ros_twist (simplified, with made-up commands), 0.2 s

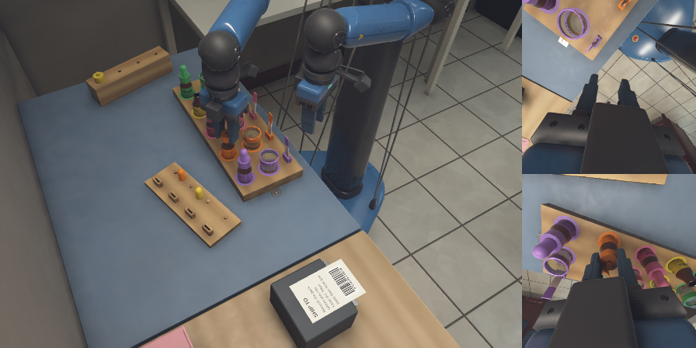R 423 135 94, 0 0 -100, 50 -87 0, 27. L 260 239 144, 0 0 -100, -88 -48 0, 35. Base. Camera 695 777 792, -31 -55 -77, -87 49 0

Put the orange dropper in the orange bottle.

right_twist: {linear: {x: 0.000, y: 0.000, z: -0.010}, angular: {x: 0.00, y: 0.00, z: -0.04}}
right_gripper: {position: 0.014}
left_twist: {linear: {x: 0.000, y: 0.000, z: 0.000}, angular: {x: 0.00, y: 0.00, z: 0.00}}
left_gripper: {position: 0.035}
cmd_vel: {linear: {x: 0.000, y: 0.000}, angular: {z: 0.00}}
